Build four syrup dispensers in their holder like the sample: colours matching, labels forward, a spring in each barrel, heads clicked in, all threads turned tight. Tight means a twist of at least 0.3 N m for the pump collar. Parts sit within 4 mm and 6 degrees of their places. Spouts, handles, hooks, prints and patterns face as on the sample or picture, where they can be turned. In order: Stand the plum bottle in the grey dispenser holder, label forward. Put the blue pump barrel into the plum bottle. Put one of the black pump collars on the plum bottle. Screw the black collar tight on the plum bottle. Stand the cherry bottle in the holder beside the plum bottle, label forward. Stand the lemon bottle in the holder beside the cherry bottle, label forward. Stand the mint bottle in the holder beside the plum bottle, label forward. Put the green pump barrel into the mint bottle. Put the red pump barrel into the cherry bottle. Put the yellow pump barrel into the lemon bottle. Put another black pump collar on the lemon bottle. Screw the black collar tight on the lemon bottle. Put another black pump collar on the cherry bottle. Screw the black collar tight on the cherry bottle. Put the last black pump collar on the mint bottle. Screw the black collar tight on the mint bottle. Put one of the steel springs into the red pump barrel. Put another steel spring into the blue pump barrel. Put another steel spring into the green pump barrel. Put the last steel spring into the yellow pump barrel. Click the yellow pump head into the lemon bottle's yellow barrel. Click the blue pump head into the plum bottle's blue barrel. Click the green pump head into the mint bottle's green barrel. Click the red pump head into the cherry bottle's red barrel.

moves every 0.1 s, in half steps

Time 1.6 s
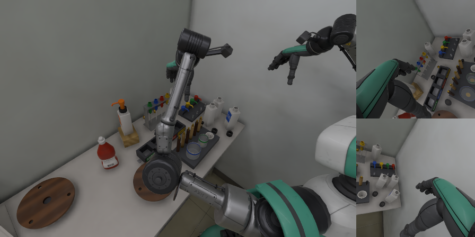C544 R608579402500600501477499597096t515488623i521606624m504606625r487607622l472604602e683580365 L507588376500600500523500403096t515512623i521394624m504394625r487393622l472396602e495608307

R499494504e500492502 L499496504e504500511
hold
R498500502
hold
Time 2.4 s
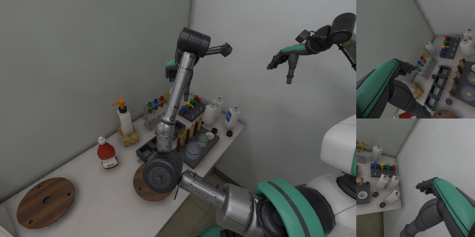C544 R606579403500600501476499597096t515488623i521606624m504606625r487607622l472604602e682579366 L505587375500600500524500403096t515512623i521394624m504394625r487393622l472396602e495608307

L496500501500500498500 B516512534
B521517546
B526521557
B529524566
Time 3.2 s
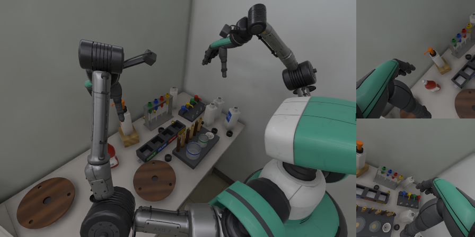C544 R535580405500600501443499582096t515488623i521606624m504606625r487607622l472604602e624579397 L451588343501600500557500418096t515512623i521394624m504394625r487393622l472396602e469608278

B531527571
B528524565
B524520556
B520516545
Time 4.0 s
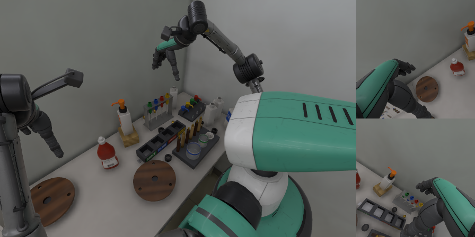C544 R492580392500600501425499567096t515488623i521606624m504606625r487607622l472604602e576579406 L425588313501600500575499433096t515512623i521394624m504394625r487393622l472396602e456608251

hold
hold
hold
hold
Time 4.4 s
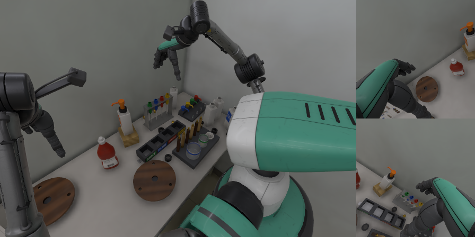C544 R493579392500600501425499567096t515488623i521606624m504606625r487607622l472604602e576579406 L426588313501600500575500433096t515512623i521394624m504394625r487393622l472396602e456608251

R500500498498500500500
R499500494495500503500
R493504487487498507500
R485508479479498508500e504508507
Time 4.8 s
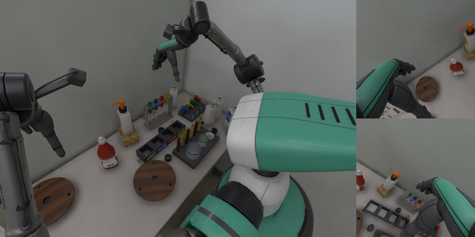C544 R492580390496600494425501566096t515488623i521606624m504606625r487607622l472604602e576580406 L426588313501600500575500433096t515512623i521394624m504394625r487393622l472396602e456608251

R479512470470496512500e504510509
R479510459460498514500e507516513
R480508451450498516500e508522517
R478498443442500516500e506524517
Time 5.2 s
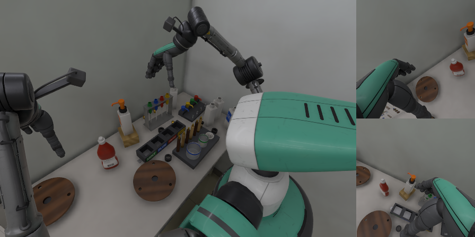C544 R486582380486592464423513562096t515488623i521606624m504606625r487607622l472604602e577583409 L426588313501600500575500433096t515512623i521394624m504394625r487393622l472396602e456608251

R479490437432502516500e506528519
R484478432419504515500e508530521
R488464433408506511500e511536522
R494446440397510507500e513540524
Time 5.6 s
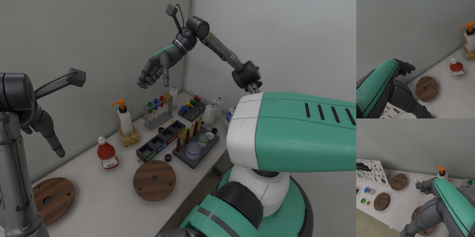C544 R483575364477554419422540549096t515488623i521606624m504606625r487607622l472604602e579589413 L426588313501600500575500433096t515512623i521394624m504394625r487393622l472396602e456608251

R499428453387510499500e515542523
R505410474378510493500e517544523
R508398500370512484500e519546523
R507394533362510473500e523548522
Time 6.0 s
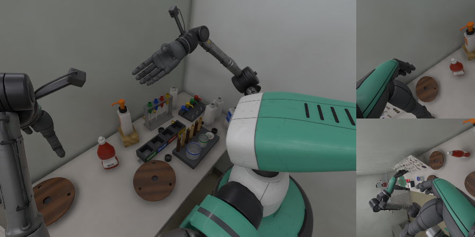C544 R483553360469473409429571503096t515488623i521606624m504606625r487607622l472604602e582598417 L426588313501600500575500433096t515512623i521394624m504394625r487393622l472396602e456608251

R506396568356506466500e524548519
R503412604351502461500e528552519
R499432633346496456500e530552516
R495460646344490455500e527548513
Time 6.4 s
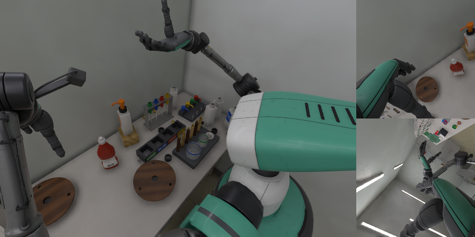C544 R483533385451416477449549429096t515488623i521606624m504606625r487607622l472604602e588608421 L426588313501600500575500433096t515512623i521394624m504394625r487393622l472396602e456607251

R491486626352486457500e524538509
R491500584370484462500
R487516544382484461500
R486538519390484460500
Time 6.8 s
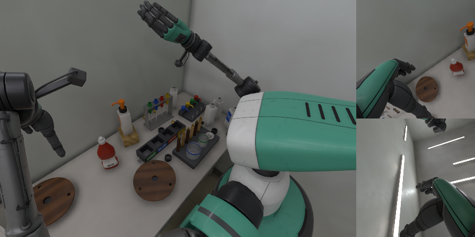C544 R480535404428444541464480409096t515488623i521606624m504606625r487607622l472604602e592613422 L426588314501600500575500433096t515512623i521394624m504394625r487393622l472396602e456607251

R485562505395484456500
R487584495400486453500
R492600483406490448500
R502612471411494445500e502506502
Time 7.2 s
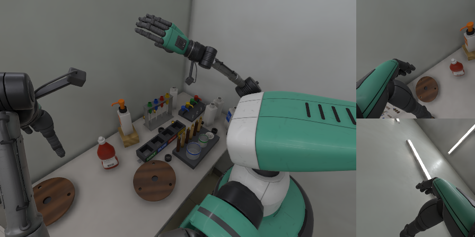C544 R477557403415509552456435438096t515488623i521606624m504606625r487607622l472604602e593613422 L426588314501600500575500433096t515512623i521394624m504394625r487393622l472396602e456607251

R515618466419498443500e500506500
R531616483427506442500e506506501
R550600512437516444500e519502502
R566588533446520444500e527502503
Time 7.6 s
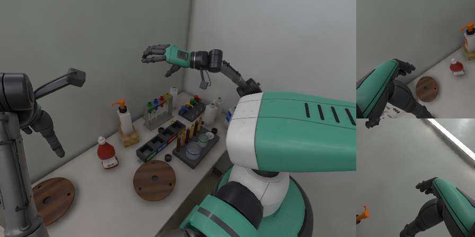C544 R485582401433564537427436477096t515488623i521606624m504606625r487607622l472604602e595615423 L426588313501600500575500433096t515512623i521394624m504394625r487393622l472396602e456608251

R577576537452520447500e531500502
R583568528459518449500e531502502
R583560516464516452500e527502501
R581550506468512455500e522500499
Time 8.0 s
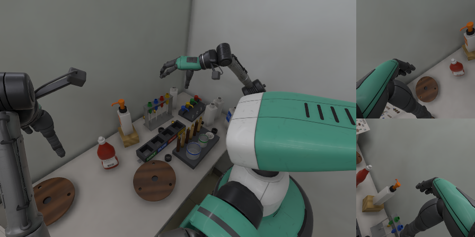C544 R501596405460589522409459501096t515488623i521606624m504606625r487607622l472604602e602616423 L426588314501600500575500433096t515512623i521394624m504394625r487393622l472396602e456608251

R580540500473508459500e522498499
R575532499478506464500e516500499
R567526498483504469500
R556520496486502472500
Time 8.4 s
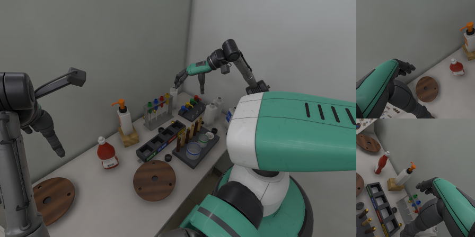C544 R520605404488599506401488511096t515488623i521606624m504606625r487607622l472604602e607617423 L426588313501600500575500433096t515512623i521394624m504394625r487393622l472396602e456607251

R546512497489502478500
R536506495492502483500
R524504497496502489500
R512502500497500495500
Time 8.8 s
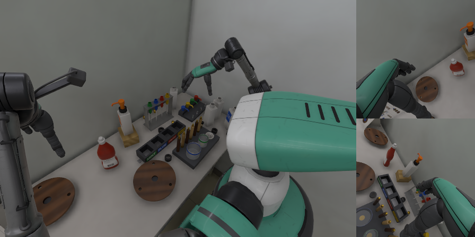C544 R527607403499600500401499513096t515488623i521606624m504606625r487607622l472604602e609616423 L426588313501600500575500433096t515512623i521394624m504394625r487393622l472396602e456608251

hold
R500500500500500498500
R500500500
hold
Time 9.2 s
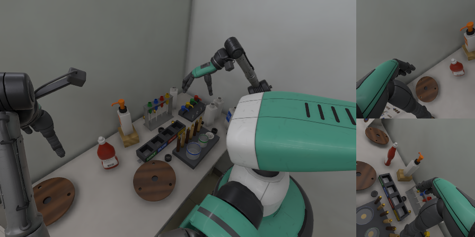C544 R527607403500600500401500513096t515488623i521606624m504606625r487607622l472604602e609616423 L426588313501600500575500433096t515512623i521394624m504394625r487393622l472396602e456608251

R504502501500502500500t500504501i500497501m500496500r500496500l500497502
R514508507500506500500t500509501i500491501m500490500r500491500l500493504
R528518517500514500500t500510501i500489501m500488500r500488500l500491504
R545530528500522500500t500506500i500490500m500489500r500489500l501492504
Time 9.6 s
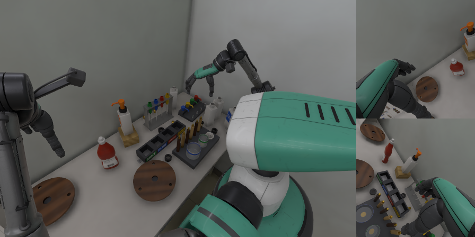C544 R531610405500600500402500520083t515497624i521595626m504595625r488596622l472596606e613617422 L426588313501600500575500433096t515512623i521394624m504394625r487393622l472396602e456608251

R559538537500530500500t500505500i500496500m500495500r500495500l500498501
R568544541500534500500i500499500m500499500r500497500l500498501
R570546543500536500500t500514501i500494501m500497500
R570548543502536500500t500502500i500501500m500499500
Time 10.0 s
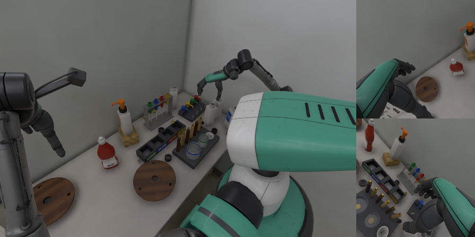C544 R545619414500600500410500544069t515506625i521590626m504591625r488592622l472593608e635618415 L426588314501600500575500433096t515512623i521394624m504394625r487393622l472396602e456608251

R570548543502536500500t500510500i500496500m500497500
R570546543500536500500t500495499i500501499m500501500
R570546543500536500500
R570546543500536500500t500494500m500501500
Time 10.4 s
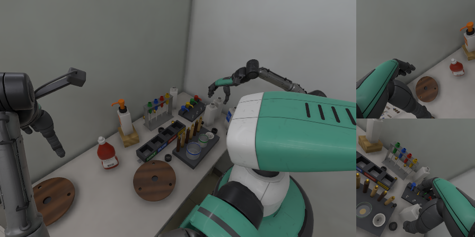C544 R558628422500600500422500563070t515505624i521590625m504591625r488591622l472593608e656610397 L426588313501600500575500433096t515512623i521394624m504394625r487393622l472396602e456608251

R571548545500536500500e555478419
R571548545500536500500e544484426
R570548543500536500500e533482432
R570546543502536498500e525484442
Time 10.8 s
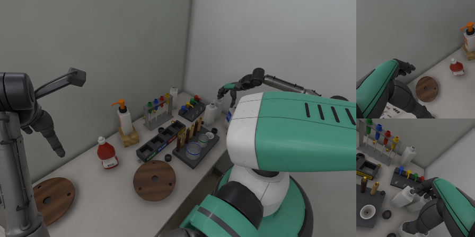C544 R575640432499600500444500583073t515502625i521591625m504591625r488591622l472593608e666606380 L426588313501600500575500433096t515512623i521394624m504394625r487393622l472396602e456608251

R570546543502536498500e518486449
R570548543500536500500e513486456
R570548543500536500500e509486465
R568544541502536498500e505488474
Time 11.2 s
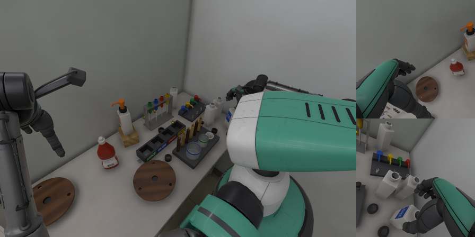C544 R590650441499600500468500595073t515502625i521591625m504591625r488591622l472593608e669603371 L426588313501600500575500433096t515512623i521394624m504394625r487393622l472396602e456607251

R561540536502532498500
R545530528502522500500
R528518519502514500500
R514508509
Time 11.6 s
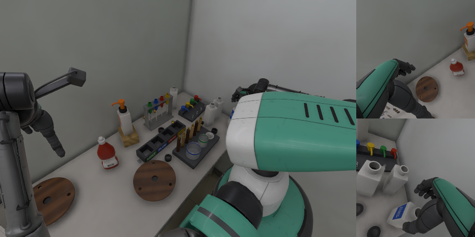C544 R599656446500600500483500598073t515502625i521591625m504591625r488591622l472593608e669601368 L426588313501600500575500433096t515512623i521394624m504394625r487393622l472396602e456608251

R502502502500502500500
hold
hold
R502484502500496498500t500503500i500495500m500496500r500496500l500493501
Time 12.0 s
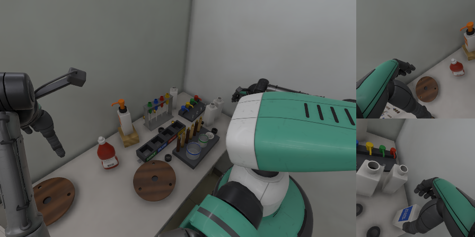C544 R598656446500600500482500598073t515503625i521590625m504591625r488591622l472593608e669601368 L426588313501600500575500433096t515512623i521394624m504394625r487393622l472396602e456608251

R507470503502488498500t500509500i500489500m500490500r500491500l500487501
R515470503502476498500t500511500i500487500m500488500r500488500l500487501
R521480504503468495500t500511500i500494500m500489500r500489500l500494500
R524490505503464493500t500503500i500495500m500495500r500495500l500498500
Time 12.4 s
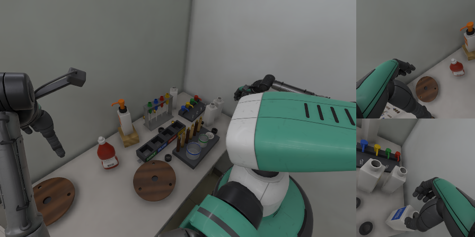C544 R602651447503600502465499594049t515514625i521578625m504578625r488578622l472579609e670602364 L426588313501600500575500433096t515512623i521394624m504394625r487393622l472396602e456608251

R522494506503462493500t500502500m500497500r500497500l500499500
R524498505503460495500t500503500
R524500505503460495500t500508499i500497500m500497500
R524502505505460493500t500501500i500500501m500499500
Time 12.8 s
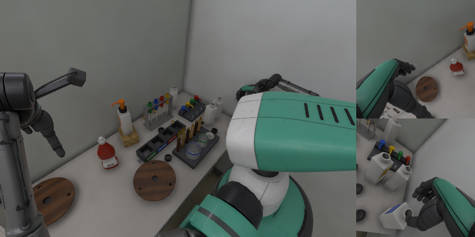C544 R607650448506600506440499580041t515519624i521575625m504575625r488576622l472578609e672605361 L426588313501600500575500433096t515512623i521394624m504394625r487393622l472396602e456608251

R523508503505464493500t499500500i500501500
R517520503503472495500t500498500i500501500m500501500
R511526502502482498500
R504518501
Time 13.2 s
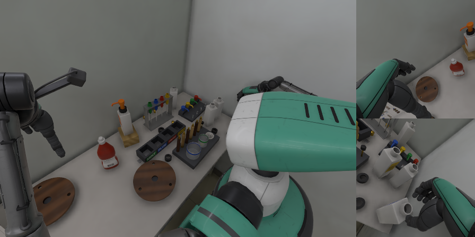C544 R610655449508599509426500568043t515517624i521576625m504576625r488576622l472578609e672608360 L426588313501600500575500433096t515512623i521394624m504394625r487393622l472396602e456608251

R502506500
hold
R500500500500498500500
R500500500
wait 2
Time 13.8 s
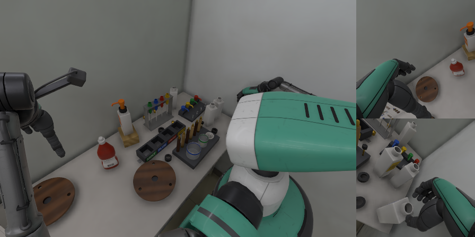C544 R610655449508599509426500567043t515517624i521576625m504576625r488576622l472578609e672608360 L426588313501600500575500433096t515512623i521394624m504394625r487393622l472396602e456608251

R500506498
R499514496e502506498
R499524496502502500500e502506498
R500530498
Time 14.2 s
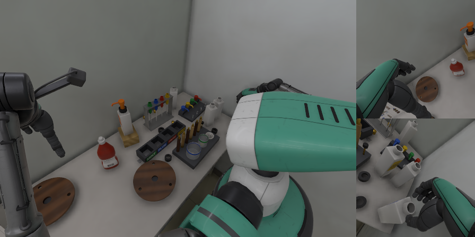C544 R610658449508599509426500567043t515517624i521576625m504576625r488576622l472578609e673609360 L426588313501600500575500433096t515512623i521394624m504394625r487393622l472396602e456608251

R502528498
R500520498
R500510500
hold
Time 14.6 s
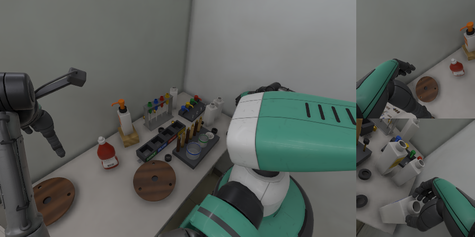C544 R610662448508599510426499567043t515517624i521576625m504576625r488576622l472578609e673609360 L426588313501600500575500433096t515512623i521394624m504394625r487393622l472396602e456608251

hold
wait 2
Rt500505500i500495500m500495500r500495500l500495500
hold
Rt500505500i500495500m500495500r500495500l500495500
